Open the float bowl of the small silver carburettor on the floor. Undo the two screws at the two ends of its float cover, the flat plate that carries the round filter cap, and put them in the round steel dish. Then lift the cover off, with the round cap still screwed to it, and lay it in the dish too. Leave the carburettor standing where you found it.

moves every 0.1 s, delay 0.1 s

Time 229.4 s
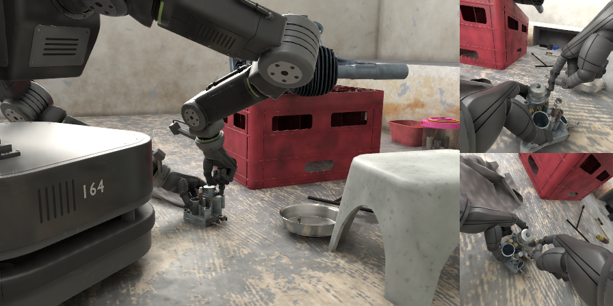C512 R492583517483596479560527575000t528565579i524591602m505533554r492531549l481532546e527503454 L486596529556567451434501425064t512496605i520420605m505419605r491464547l482465543e379536541

hold
R500501499i501502499
R499501498
hold
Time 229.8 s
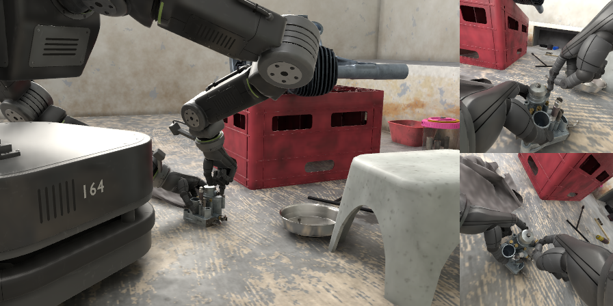C512 R492584518483596479560527576000t528565579i524591602m505533554r492531549l481532546e527503454 L486596529556567451434501425064t514496605i520419605m505419605r491464547l482465543e379536541

Ri501501500
R500501500
Lt501467495
Ri501501500
R502501498499493500500
R507501497499483500500
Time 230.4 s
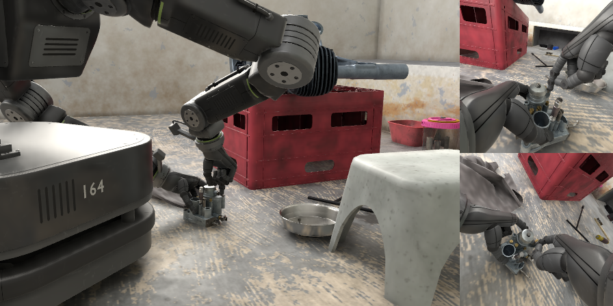C512 R492584517483596479560527576000t528565579i524592602m505533554r492531549l481532546e527503453 L486596529556567451434501425064t513496605i520419605m505419605r491464547l482465543e379536541

R513501496499468500500
R520501496499455500500
R524500499499447500500e508476495
R525500502499443500500e508473502
